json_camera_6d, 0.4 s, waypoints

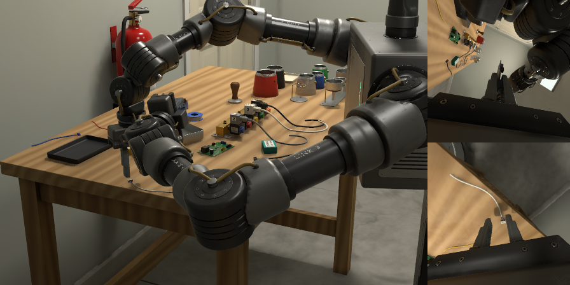R -195 69 1547, 1 94 35, -89 17 -43, 30. L -78 -84 1425, 26 -39 88, -18 -92 -36, 9. Base. Camera 634, -1 -94 -35
{"right": {"position": [-0.195, 0.069, 1.547], "rotation": [0.458, 0.304, -0.835, -0.889, 0.166, -0.427], "gripper": 0.030}, "left": {"position": [-0.078, -0.084, 1.425], "rotation": [-0.949, 0.068, 0.308, -0.182, -0.916, -0.357], "gripper": 0.009}, "base": [0.000, 0.000, 0.000]}

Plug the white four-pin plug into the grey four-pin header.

{"right": {"position": [-0.201, 0.092, 1.553], "rotation": [0.477, 0.300, -0.826, -0.879, 0.172, -0.445], "gripper": 0.030}, "left": {"position": [-0.078, -0.084, 1.425], "rotation": [-0.949, 0.068, 0.307, -0.182, -0.916, -0.357], "gripper": 0.000}, "base": [0.000, 0.000, 0.000]}
